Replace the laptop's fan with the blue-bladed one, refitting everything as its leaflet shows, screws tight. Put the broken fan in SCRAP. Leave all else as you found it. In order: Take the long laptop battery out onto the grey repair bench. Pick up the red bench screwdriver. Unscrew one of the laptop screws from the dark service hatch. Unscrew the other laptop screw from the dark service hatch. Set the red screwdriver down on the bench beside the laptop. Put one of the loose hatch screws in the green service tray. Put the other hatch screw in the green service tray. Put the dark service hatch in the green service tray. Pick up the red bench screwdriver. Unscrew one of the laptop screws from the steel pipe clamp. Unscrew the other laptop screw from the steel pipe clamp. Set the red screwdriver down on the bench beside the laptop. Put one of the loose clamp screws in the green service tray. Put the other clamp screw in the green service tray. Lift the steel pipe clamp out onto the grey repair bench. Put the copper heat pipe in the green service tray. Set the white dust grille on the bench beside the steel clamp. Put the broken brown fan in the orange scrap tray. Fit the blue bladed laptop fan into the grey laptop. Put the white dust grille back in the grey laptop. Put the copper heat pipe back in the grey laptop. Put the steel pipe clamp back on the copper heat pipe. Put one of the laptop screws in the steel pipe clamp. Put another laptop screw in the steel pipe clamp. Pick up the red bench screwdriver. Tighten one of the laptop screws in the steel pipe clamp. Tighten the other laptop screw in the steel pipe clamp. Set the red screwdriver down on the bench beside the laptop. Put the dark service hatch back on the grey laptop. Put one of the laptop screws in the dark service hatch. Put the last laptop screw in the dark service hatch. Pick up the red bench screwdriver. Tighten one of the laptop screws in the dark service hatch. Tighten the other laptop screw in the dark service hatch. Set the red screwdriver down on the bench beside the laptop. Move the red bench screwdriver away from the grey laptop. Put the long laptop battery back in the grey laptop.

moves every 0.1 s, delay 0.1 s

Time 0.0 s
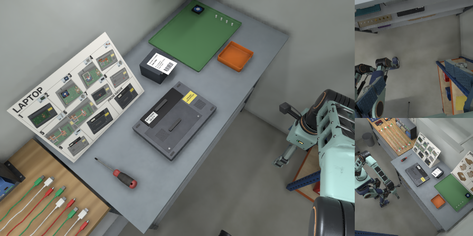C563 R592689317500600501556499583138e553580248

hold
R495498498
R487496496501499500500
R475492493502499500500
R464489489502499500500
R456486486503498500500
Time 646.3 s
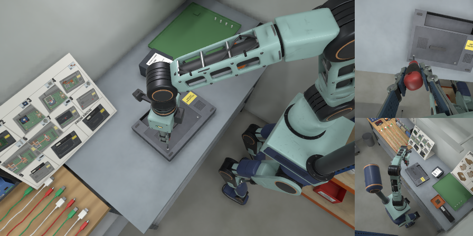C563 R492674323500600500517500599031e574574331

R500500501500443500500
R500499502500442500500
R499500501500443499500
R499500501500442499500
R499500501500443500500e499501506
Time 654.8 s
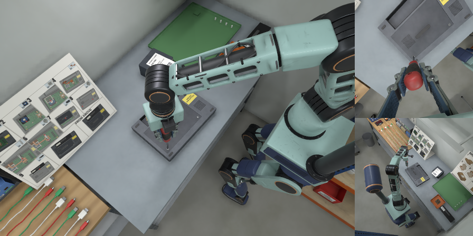C563 R491675323501600500596500527031e573576325

R499501499501557501500
R499501500501558501500
R498501501500554500500
R499501501500534500500
hold
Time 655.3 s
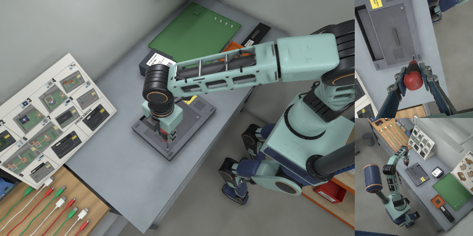C563 R490675323500600500573499432031e574578318

R500501499500502501500
hold
hold
R499497500
R499494500500495500500
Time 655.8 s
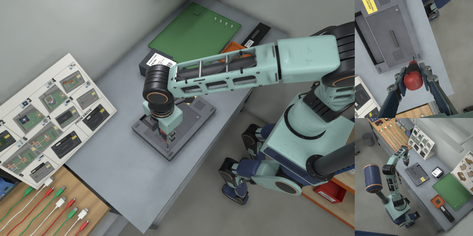C563 R490675323500600500570500429031e574578318

R500494499500475500500
R502498499500454500500
R502500500499445500500
R501500500499443500500
R501499501500443500500
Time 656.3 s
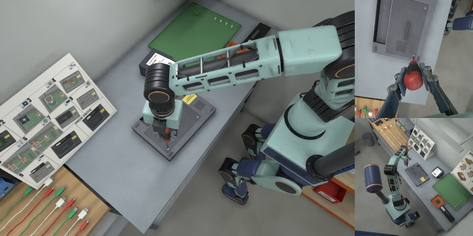C563 R491674322500600500599500489031e574576322

R501500500500443500500
R501500500499443499500e499498507
R501500501500443499500
R501500501500442500500
R501499502500443500500
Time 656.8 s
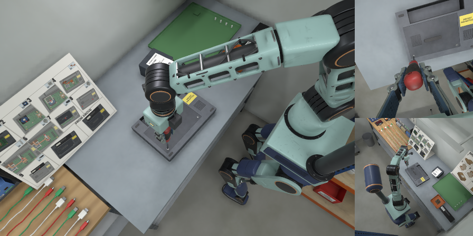C563 R491674323500600500557500582031e574575327

R500499502499443500500
R500500501499443500500
R500500502500442500500
R500500501500443500500
R499500501500442500500
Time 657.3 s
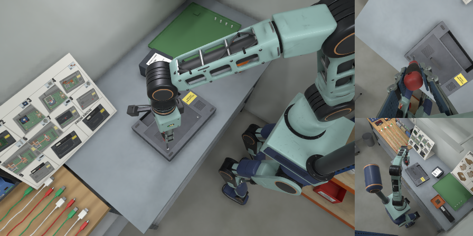C563 R491674323500600500454500589031e574574333

R499500501500443500500
R499499501500443499500e498502506
R498499500500442500500
R498500499500442500500
R499500500500442500500
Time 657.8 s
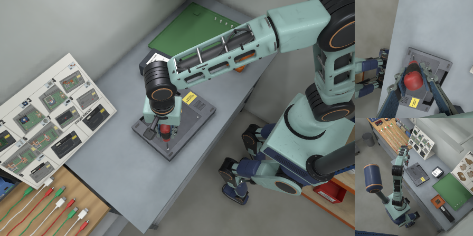C563 R491674324500600500400500501031e573575338

R499500500499442500500
R498500500499446500500
R499503500500466500500
R500506499500492500500
R501505499500522500500
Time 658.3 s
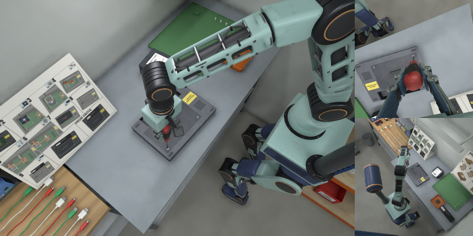C563 R490675324500600500432500427031e571576342

R500502500500545500500
R501501500500555501500
R501501500500558501500e504498487
R501501500500558500500
R501501499500557500500
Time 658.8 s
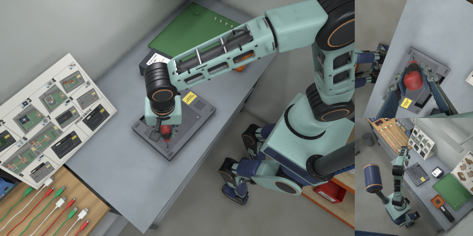C563 R491675324500600500400500506031e572575338

R501501499500558501500
R501501499500558501500
R500501499500557500500
R500501498500557500500
R500501498500558501500
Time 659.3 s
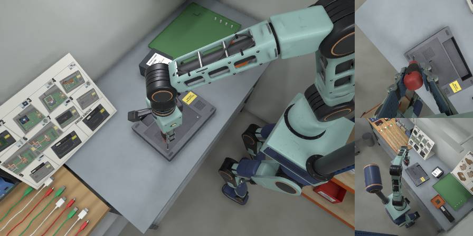C563 R491675323500600500458500591031e573575333

R500501498500557501500
R499501499500557501500e501501487
R499501499500558500500
R499501499500558501500
R499501499500557501500
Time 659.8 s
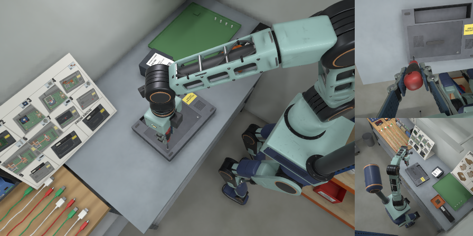C563 R491675323501600500561500579031e573576327

R499501499500558501500
R498501499501558500500
R498501499501558500500
R499501500500558501500
R499501500500557501500e502503486
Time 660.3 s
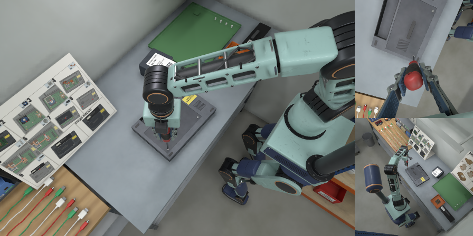C563 R491676322501600500599499483031e573577322

R499501500500553501500
R499501499501533500500
hold
hold
R500501501499500500500
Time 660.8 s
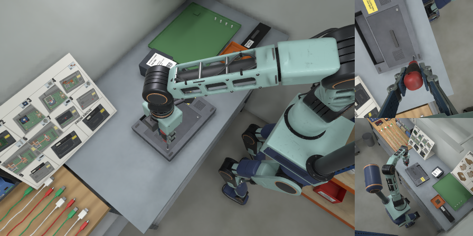C563 R490676322500600500570500429031e574578317

hold
hold
R500497499
R500494499500496500500
R500495499500475500500
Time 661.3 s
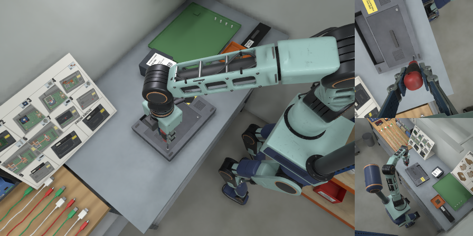C563 R490675322500600500571500429031e574578317

R501498500500454500500
R501500501500445500500
R502500500499443500500
R502499500499443500500
R501499501500442500500
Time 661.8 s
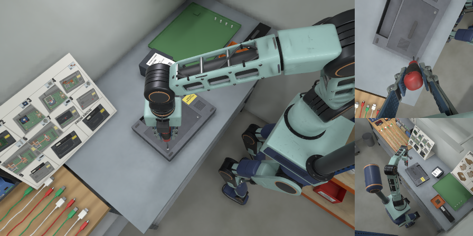C563 R491674322500600500599500510031e574576322

R501500501500443500500
R501500501500443499500e499499507
R501499501500443499500
R500500501499443500500
R500500502499442500500
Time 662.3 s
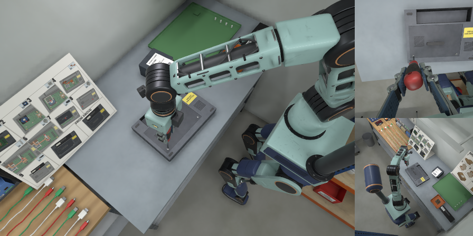C563 R491674323500600500538500592031e574575328

R500500502500442500500
R500500501500443500500
R499499501500443500500
R499499501500442500500
R499500501500442499500
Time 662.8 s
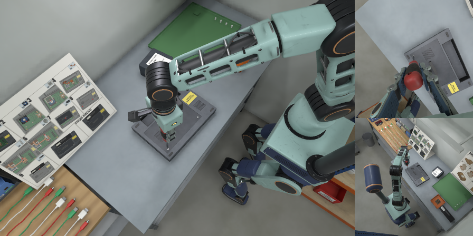C563 R491674324500600500436500577031e574574334

R499500501500443499500e497501506
R498500500499443500500
R499500499499443500500
R499500500500443500500
R499500500500442500500
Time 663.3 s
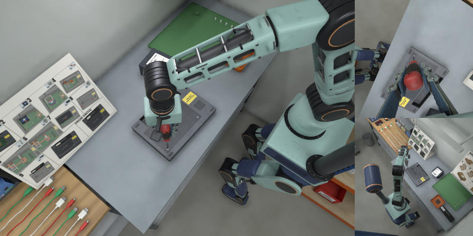C563 R491674324500600500402500479031e572575338

R499499499499447500500
R499499499499467500500
R499500500500488500500
R500500500
hold
